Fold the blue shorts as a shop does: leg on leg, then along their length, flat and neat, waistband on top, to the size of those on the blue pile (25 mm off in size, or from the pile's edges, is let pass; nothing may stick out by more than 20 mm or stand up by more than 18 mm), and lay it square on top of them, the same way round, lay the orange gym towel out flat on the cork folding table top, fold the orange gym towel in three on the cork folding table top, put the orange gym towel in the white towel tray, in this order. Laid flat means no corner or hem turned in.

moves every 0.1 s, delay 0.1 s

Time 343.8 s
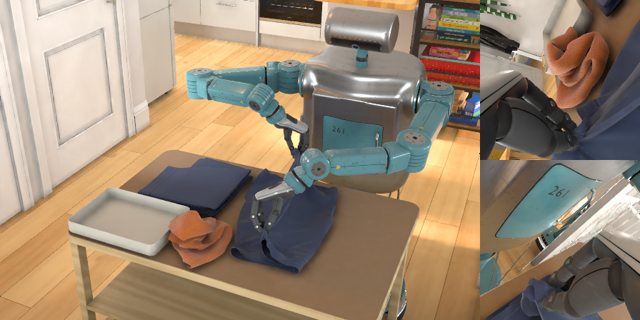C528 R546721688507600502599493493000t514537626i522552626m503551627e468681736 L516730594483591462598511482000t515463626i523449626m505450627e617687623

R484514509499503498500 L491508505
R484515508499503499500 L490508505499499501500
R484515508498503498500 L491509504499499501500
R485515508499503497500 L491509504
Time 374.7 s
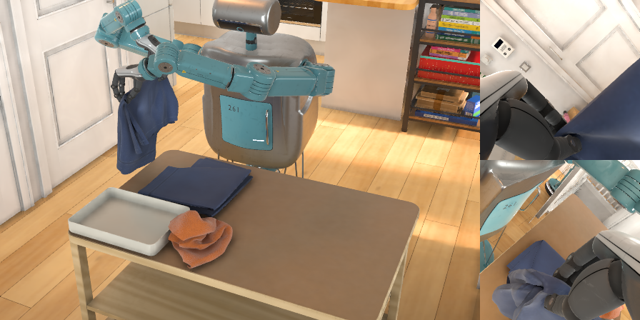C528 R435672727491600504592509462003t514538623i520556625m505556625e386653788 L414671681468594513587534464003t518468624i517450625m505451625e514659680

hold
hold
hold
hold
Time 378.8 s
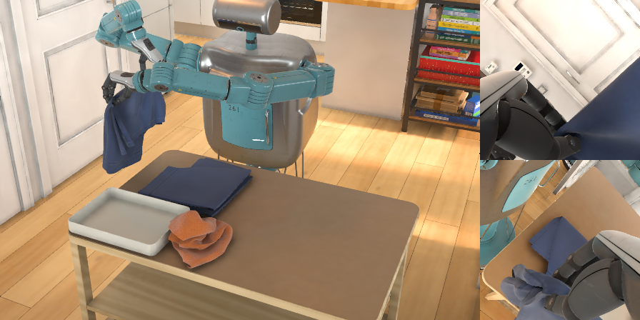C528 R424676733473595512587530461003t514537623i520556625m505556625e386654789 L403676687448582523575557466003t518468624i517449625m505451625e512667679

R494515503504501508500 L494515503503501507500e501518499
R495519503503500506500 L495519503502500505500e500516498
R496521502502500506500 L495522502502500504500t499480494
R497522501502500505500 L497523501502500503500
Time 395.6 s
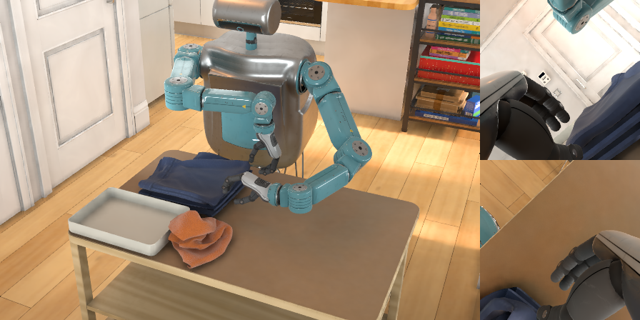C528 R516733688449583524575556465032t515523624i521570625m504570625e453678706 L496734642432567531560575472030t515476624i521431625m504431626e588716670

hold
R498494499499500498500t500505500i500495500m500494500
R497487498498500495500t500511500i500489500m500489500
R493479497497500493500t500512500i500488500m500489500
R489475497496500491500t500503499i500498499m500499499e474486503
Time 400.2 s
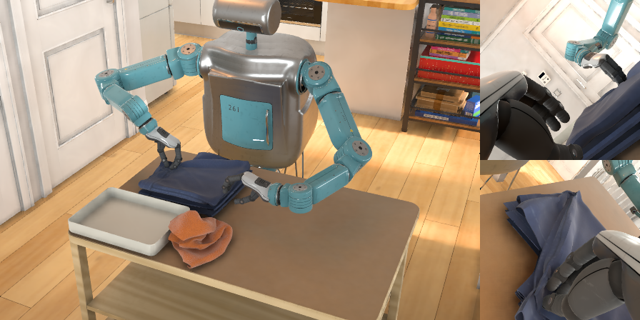C528 R443740701500600500597500474005t515537624i521556625m504556625e386695767 L496733642432567531560575472030t515476624i521431625m504431626e588716670

hold
Rm500502501
hold
Rt501500501
R500504501i501502501
R500502501
R500498501
R500494501i500502500m499502501
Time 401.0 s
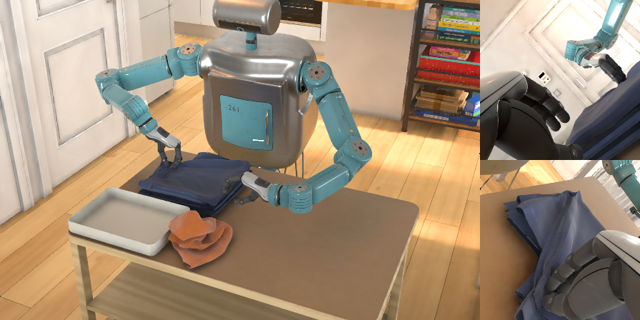C528 R443739701500600500597500474005t515537625i522557626m504557625e386694767 L496734642432567531560575472030t515476624i521431625m504431626e588716670

R500489501t501499500i500502500 L500500500
R500485501m499500500
R501484501t500500499i500499500m501499500
R501484501t499500500
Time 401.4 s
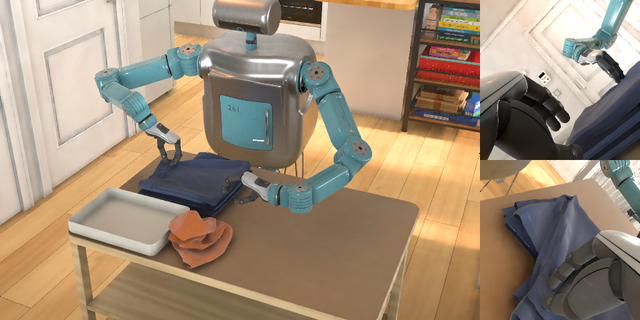C528 R443735702500600500597500474007t516536625i522559626m503559626e385693767 L496734642432567531560575472030t515476624i521431625m504431626e588716670

R500486500
R500489500
R500492500
R500494500
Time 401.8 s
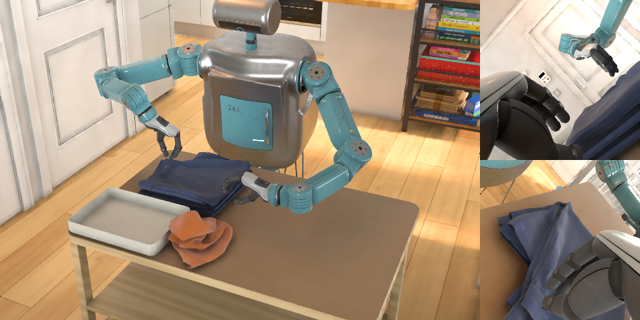C528 R443729702500600500597500474006t515536625i522557626m505558626e385691766 L496734642432567531560575472030t515476624i521431625m504431626e588716670

R500497500
hold
hold
R500500500500497500500t500495500i500505500m500504500
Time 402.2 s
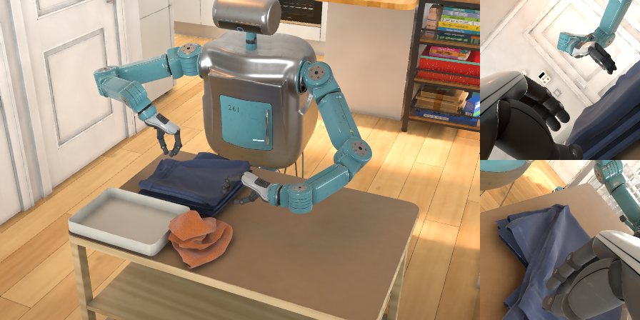C528 R443728702500600500597500474006t515536625i522557626m505558626e385691766 L496734642432567531560575472030t515476624i521431625m504431626e588716670

R500500500500494500500t500490500i500510500m500510500
R501500500500491500500t500486500i500514500m500514500e501498493
R501501500500488500500
R501501500500485500500
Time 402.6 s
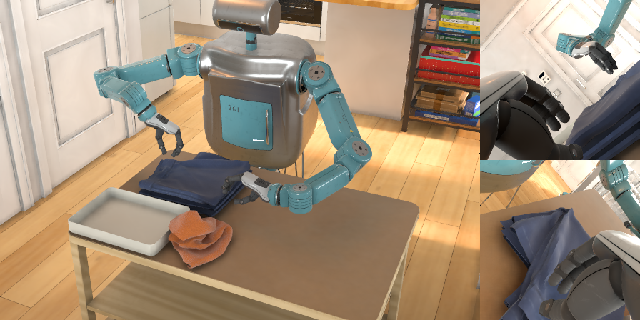C528 R443728702500600500599500484029t515525625i522569626m504569626e385690763 L496734642432567531560575472030t515476624i521431625m504431626e588716670

R501501500500482500500
R501501500500480500500
R501501499500480500500
R501501500500481500500
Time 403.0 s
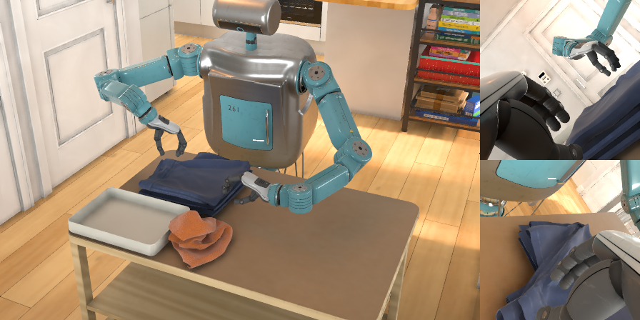C528 R444728702500600500599500511036t515521625i522572626m504572626e388692756 L496734642432567531560575472030t515476624i521431625m504431626e588716670

R501501500500481500500
R501501500500480500500
R501501500500480501500
R501501500500481501500
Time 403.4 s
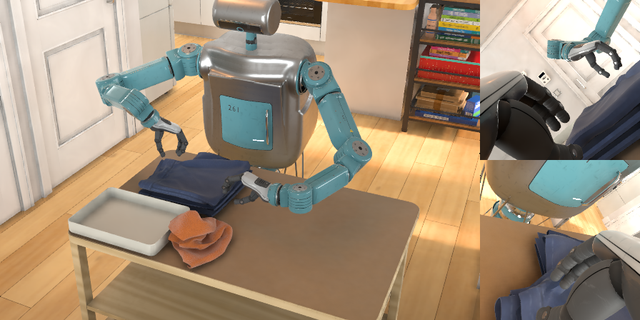C528 R444729702501600500592500539036t515521625i522572626m504572626e391693749 L496734642432567531560575472030t515476624i521431625m504431626e588716670

R501501500500481500500e508497484
R501501500501481500500
R502501500500480501500
R502501500500480500500e507491485
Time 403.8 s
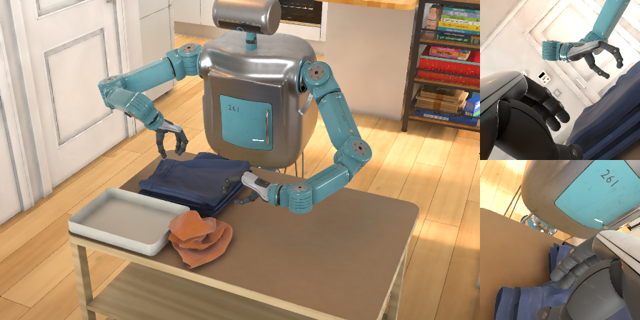C528 R444729702500600500577500563036t515521625i522572626m504572626e395692742 L496734642432567531560575472030t515476624i521431625m504431626e588716670

R501501500500481500500e505483486
R500500500500483500500e504483489
R501500500500486500500e504486491
R501500500500490500500
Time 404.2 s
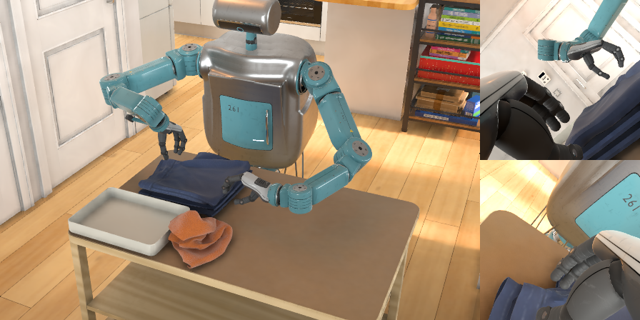C528 R445729702500600500560500580036t515521625i522572626m504572626e396687738 L496734642432567532560575472030t515476624i521431625m504431626e588716670

R500501500500493501500e502493496
R500501500
R500500500500499500500
hold
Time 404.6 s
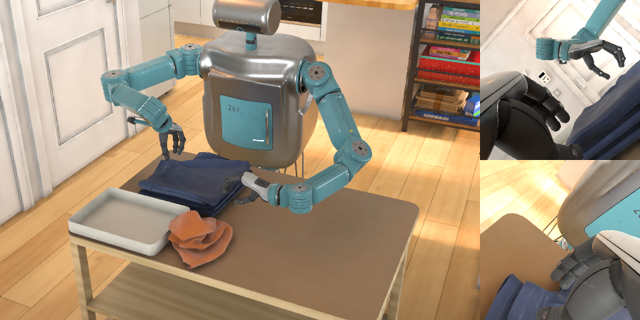C528 R445730702500600500550500586036t515521625i522572626m504572626e397684736 L496734642432567531560575472030t515476624i521431625m504431626e588716670

hold
R500502500
R500504501
R500506502
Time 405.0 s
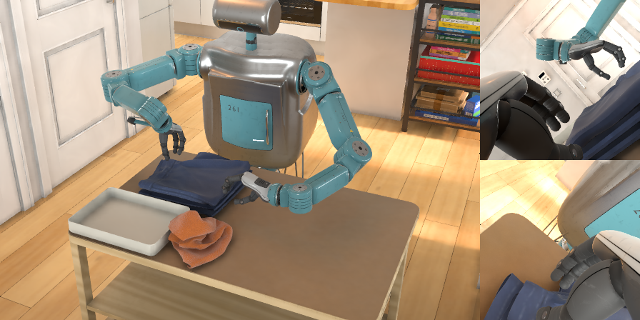C528 R445730702500600500550500586036t515521625i522572626m504572626e397684736 L496734642432567531560575472030t515476624i521431625m504431626e588716670

R499508502
R499510502
R500511503
R500511503
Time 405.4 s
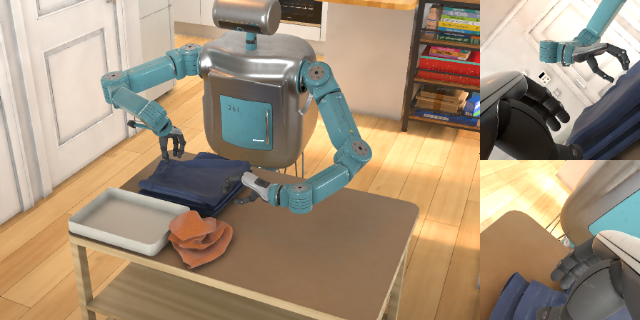C528 R445734703500600500550500586036t515521625i522572626m504572626e397687737 L496734642432567531560575472030t515476624i521431625m504431626e588716670

R499509502
R499507501
R500505501
R500503501
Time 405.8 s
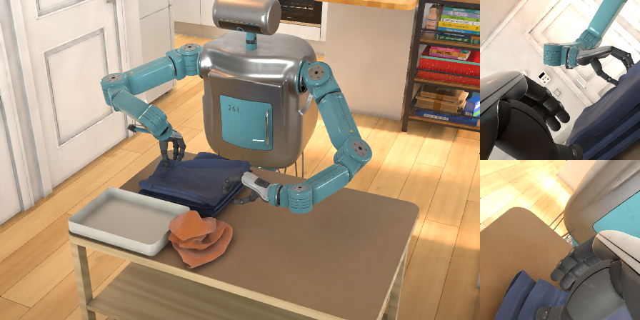C528 R445737704500600500550500586036t515521625i522572626m504572626e397688738 L496734642432567531560575472030t515476624i521431625m504431626e588716670

hold
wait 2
Rt500507500i500494500m500494500
hold
Rt500507500i500494500m500494500
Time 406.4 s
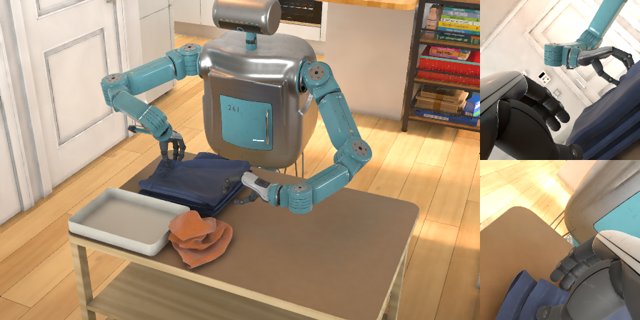C528 R445738704500600500550500586030t515524625i522569626m505569626e397688738 L496734642432567531560575472030t515476624i521431625m504431626e588716670

Rt500506500i500494500m500494500
Rt500505500i500494500m500494500
Rt500506499i500493499m500494499
Rt500506499i500493499m500493499
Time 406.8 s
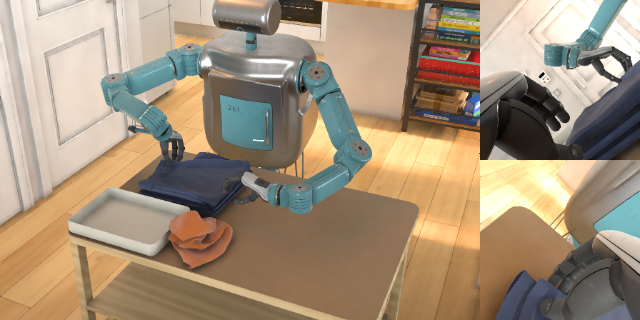C528 R445738704500600500550500586015t515531625i522561626m505562626e397688738 L496734642432567531560575472030t515476624i521431625m504431626e588716670

Rt500505500i500494500m500494500
Rm500495500
Rt500504500i499495500m500495500
Rt500505500i499494500m500494500
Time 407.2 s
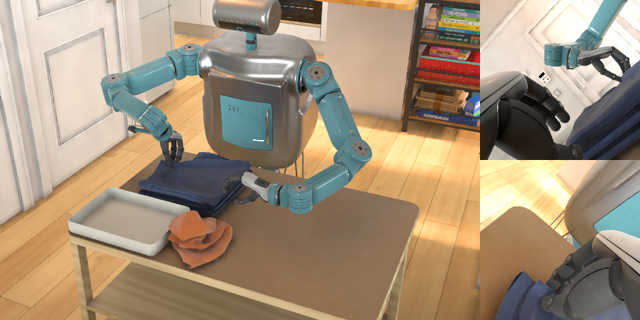C528 R445738704500600500550500586003t515537625i521555626m505555626e397688738 L496734642432567531560575472030t515476624i521431625m504431626e588716670

Rt500506499i500494499m500494499
Rt500507499i500493498m500494499
Rt500506499i500496499m500498499
Rt501510497i499494498m500497498
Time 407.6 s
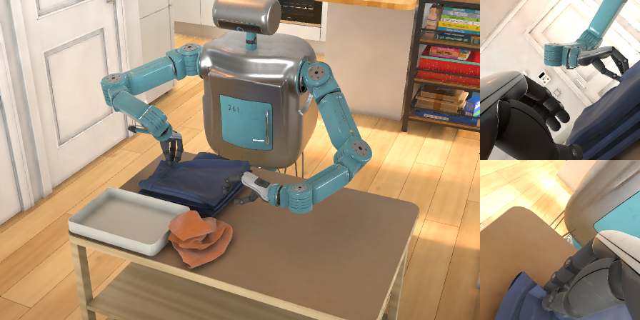C528 R445738704500600500550500586000t515537626i522552626m504551626e397688738 L496734642432567531560575472030t515476624i521431625m504431626e588716670

Rt501514495i499491497m500495497
Rt502516495i499490496
hold
hold
hold
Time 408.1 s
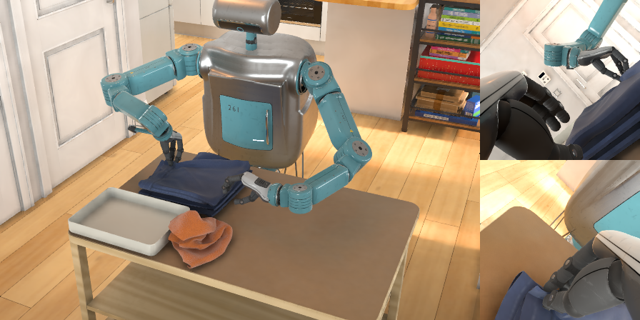C528 R445738704500600500550500586000t515538625i522552626m504551626e397688738 L496734642432567531560575472030t515476624i521431625m504431626e588716670

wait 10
R500499500
R500497500
R500495500
R500494500e499493499
R500492500
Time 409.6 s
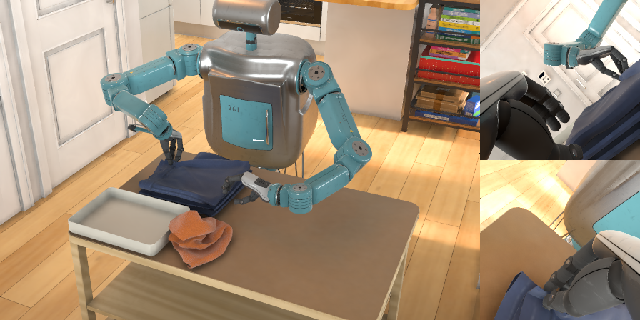C528 R445736704500600500550500586000t515538625i522552626m504551626e396687738 L496734642432567531560575472030t515476624i521431625m504431626e588716670

R500491500
R500492500
R500493500
R500494500
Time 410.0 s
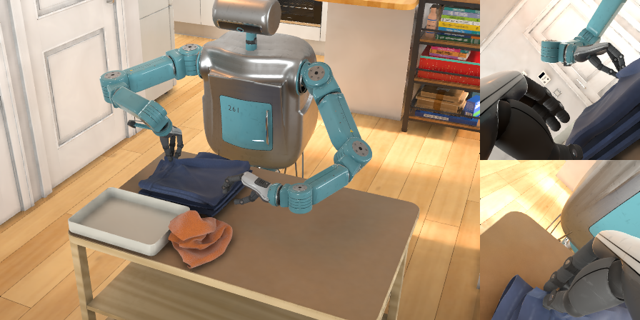C528 R445733704500600500550500586000t515538625i522552626m504551626e396685738 L496734642432567531560575472030t515476624i521431625m504431626e588716670

R500496500
hold
hold
hold
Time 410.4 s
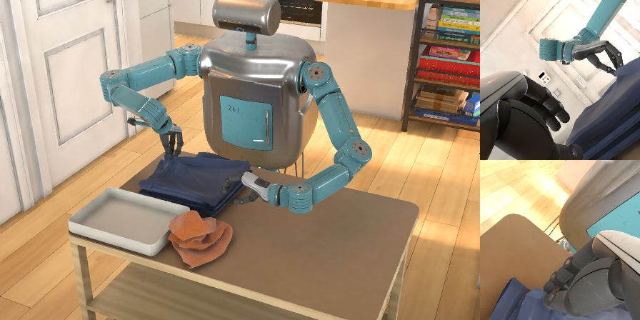C528 R445732704500600500550500586000t515538625i522552626m504551626e396685738 L496734642432567531560575472030t515476624i521431625m504431626e588716670

R499500500
R498500501
R497500503
R497501504
R496502504
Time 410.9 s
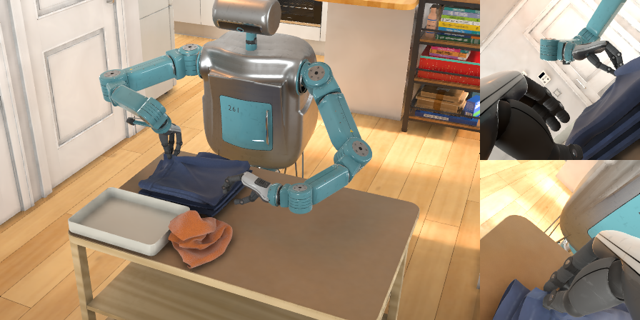C528 R444732705500600500550500586000t515538625i522552626m504551626e396685738 L496734642432567531560575472030t515476624i521431625m504431626e588716670

R495503505
R495503505
R495504505
R496506504
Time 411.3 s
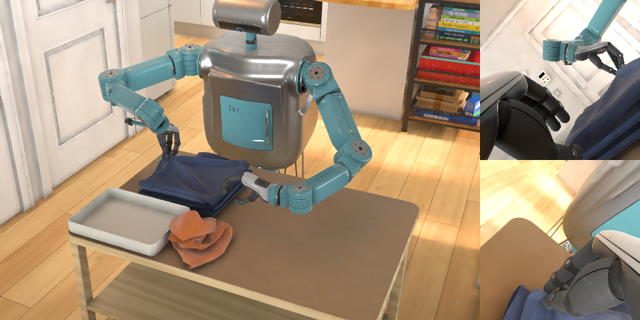C528 R442733707500600500550500586000t515538625i522552626m504551626e394685741 L496734642432567531560575472030t515476624i521431625m504431626e588716670

R497507503
R498506502
R499505501
R500504501
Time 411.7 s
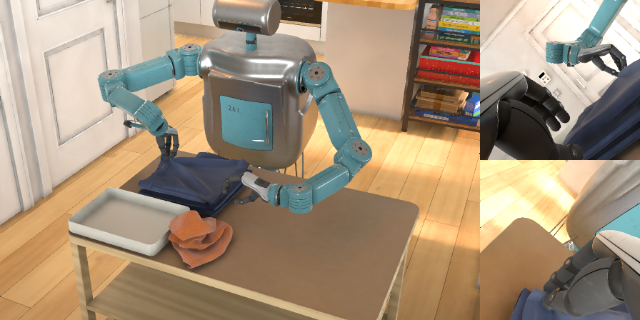C528 R441736708500600500550500586000t515538625i522552626m504551626e393687742 L496734642432567531560575472030t515476624i521431625m504431626e588716670

R500503500
hold
R500501500
hold
hold
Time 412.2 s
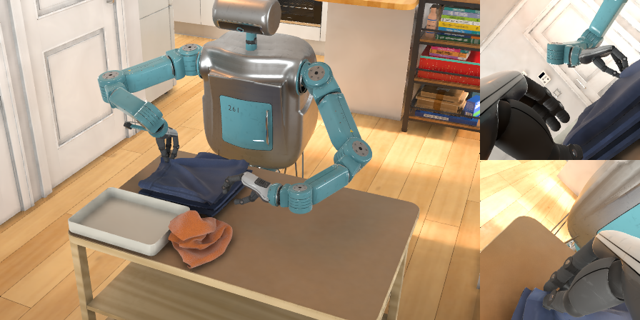C528 R441737708500600500550500586000t515538625i522552626m504551626e393687742 L496734642432567531560575472030t515476624i521431625m504431626e588716670

Rt502514495
Rt501508496i499496498m500500498
Rt501497499i499507500m500508500
Rt501490499i499517501m500514500
Rt501488500i499514500m500514500
Rm500508500
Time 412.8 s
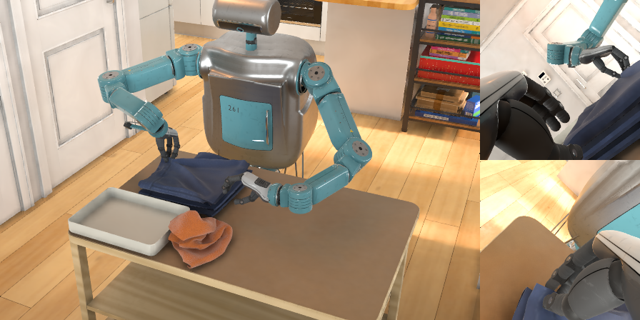C528 R441737708500600500550500586014t515533624i521562626m504561626e393687742 L496734642432567531560575472030t515476624i521431625m504431626e588716670

Rt500496500i500502499
hold
hold
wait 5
R501495501t500495500i500505500m500505500
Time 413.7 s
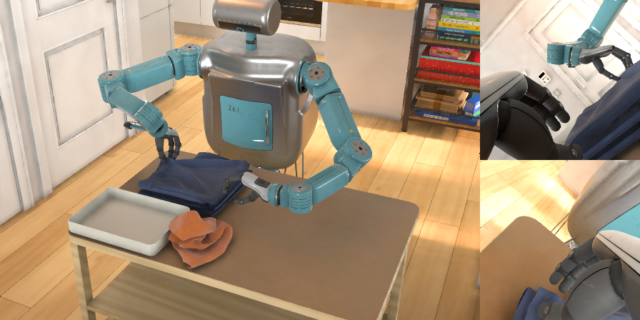C528 R441737708500600500550500586025t515527624i521567625m504567625e393687742 L496734642432567531560575472030t515476624i521431625m504431626e588716670

R501490502t500489500i500511500m500511500
R503486502t500488500i500512500m500512500
R505484502500503500500
R508484502500509500500i500503500
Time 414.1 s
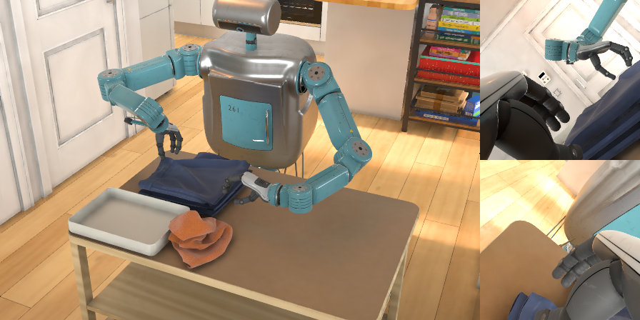C528 R442732709500600500551500586046t515516624i521578625m504578626e393686743 L496734642432567531560575472030t515476624i521431625m504431626e588716670

R511486501500514500500e497491504
R514488499500517500500
R517490497500518500500
R519491497500518499500
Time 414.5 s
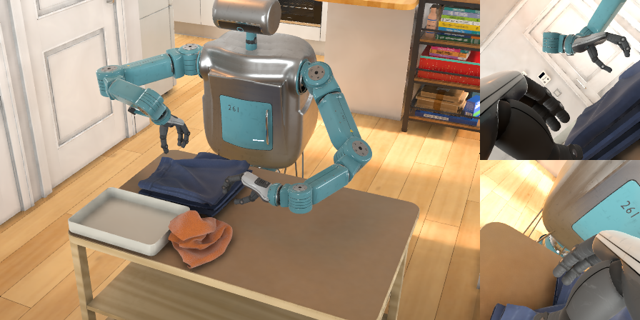C528 R447726709499600500568500574050t515514624i521579625m504580626e392682744 L496734642432567531560575472030t515476624i521431625m504431626e588716670

R520492496500518499500
R522492495500518500500
R524494494500518500500
R524495494500517499500
